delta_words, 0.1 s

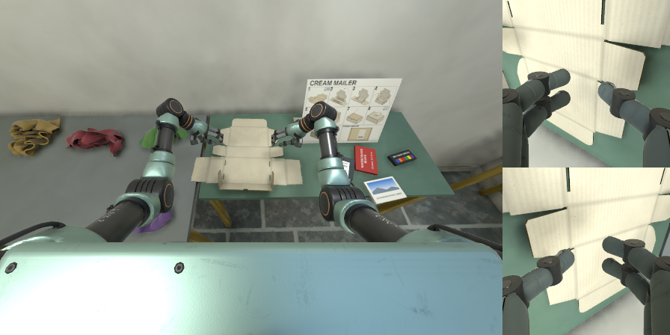R 125 615 484, -55 83 11, -84 -55 -3, 26, tips 0 -20 144, 12 23 146, -12 23 146. L -161 616 493, 56 83 7, -83 55 9, 26, tips 0 20 145, 12 -23 147, -12 -23 146. Base. Head 0 60. Camera 711, 0 87 50, 100 0 0

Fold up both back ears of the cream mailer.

R right 21 down 8 near 1 tipaway 0 open 4t500496501i500500500m500500500 L left 21 down 8 tipaway 0 open 4t500504501i500501500m500500500 B500500500 E500500
